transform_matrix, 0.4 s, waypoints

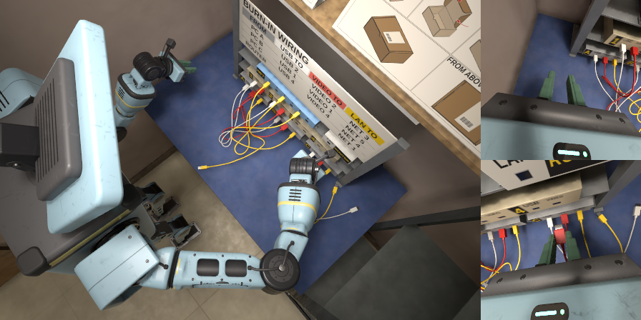R 614 -337 140, 50 0 -87, 0 -100 0, 19. L 513 244 185, 72 0 -70, 0 -100 -1, 24. Base. Camera 225 -379 1166, 19 21 -96, 76 -65 0
right matrix: 0.869 0.001 0.495 0.614 0.000 -1.000 0.002 -0.337 0.495 -0.002 -0.869 0.140; gripper: 0.019
left matrix: 0.698 -0.005 0.716 0.513 -0.007 -1.000 0.001 0.244 0.716 -0.006 -0.698 0.185; gripper: 0.024
base: 0.000 0.000 0.000

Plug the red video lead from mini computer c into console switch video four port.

right matrix: 0.870 -0.022 0.493 0.625 -0.017 -1.000 -0.014 -0.339 0.493 0.004 -0.870 0.139; gripper: 0.000
left matrix: 0.698 -0.005 0.716 0.513 -0.007 -1.000 0.000 0.244 0.716 -0.005 -0.698 0.185
